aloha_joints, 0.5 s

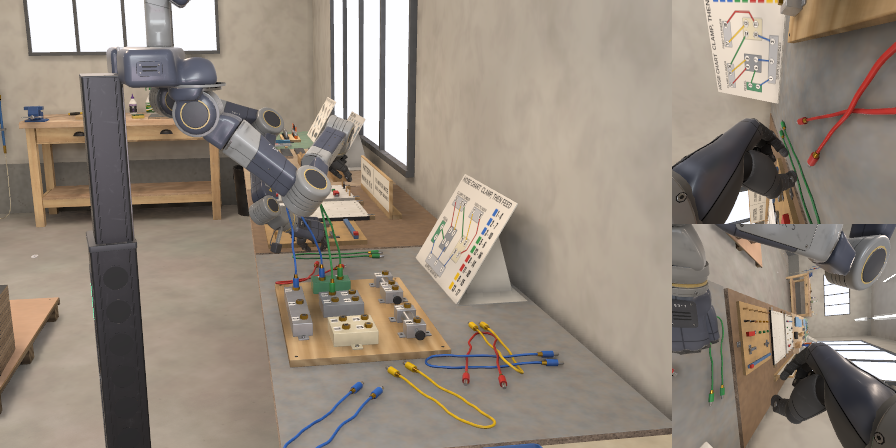R joints 18 55 -63 84 71 -55 -76, 547 86 1130, 60 28 -75, -34 94 8, 14, tips 15 27 124, 15 67 125, 6 43 74, -10 40 66, -21 39 59. L joints 8 68 -138 88 12 -86 86, 469 126 911, 34 63 -70, -91 41 -7, 12, tips 15 -27 124, 15 -66 126, 6 -43 75, -10 -40 66, -21 -39 59. Torso joints 742. Base. Camera -211 -1888 1524, 34 91 -25, 94 -35 -1
[0.143, 1.191, -2.415, 1.537, 0.212, -1.507, 1.504, 0.13, 0.015, -0.027, 0.124, 0.015, -0.066, 0.126, 0.006, -0.043, 0.075, -0.010, -0.040, 0.066, -0.021, -0.039, 0.059, 0.322, 0.955, -1.100, 1.473, 1.233, -0.959, -1.326, 0.14, 0.015, 0.027, 0.124, 0.015, 0.067, 0.125, 0.006, 0.043, 0.074, -0.010, 0.040, 0.066, -0.021, 0.039, 0.059, 0.742, 0.000, 0.000, 0.000]

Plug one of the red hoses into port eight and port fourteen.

[0.158, 1.167, -2.400, 1.518, 0.181, -1.496, 1.486, 0.13, 0.015, -0.027, 0.125, 0.015, -0.066, 0.126, 0.006, -0.043, 0.075, -0.010, -0.040, 0.066, -0.021, -0.039, 0.059, 0.100, 0.903, -1.098, 1.185, 1.289, -0.800, -1.531, 0.14, 0.015, 0.026, 0.124, 0.015, 0.067, 0.125, 0.006, 0.044, 0.073, -0.010, 0.040, 0.066, -0.021, 0.039, 0.059, 0.741, 0.000, 0.000, 0.000]
